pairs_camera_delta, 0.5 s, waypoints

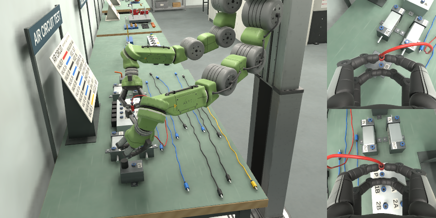R -134 1 1390, 5 99 -15, -100 5 -2, 8, tips 18 -11 130, 18 12 130, -18 5 130, -18 -5 130. L -108 142 1090, -31 55 77, 79 -29 53, 8, tips 19 12 130, 18 -12 130, -18 -5 131, -18 5 131. Base. Camera 709, -4 -90 -44

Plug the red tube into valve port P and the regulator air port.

R: position x=+1 y=+3 z=+7 grip=-8 thumb thumb_x=+1 thumb_y=+17 thumb_z=-13 index index_x=+0 index_y=-27 index_z=-20 middle middle_x=+0 middle_y=-27 middle_z=-23 ring ring_x=+0 ring_y=+27 ring_z=-23 | L: position x=+4 y=+6 z=-1 grip=-8 thumb thumb_x=+0 thumb_y=-8 thumb_z=-5 index index_x=+3 index_y=+13 index_z=-8 middle middle_x=+0 middle_y=+14 middle_z=-9 ring ring_x=+0 ring_y=-14 ring_z=-9 | base forward=+1 left=+0 turn_left=+0.0
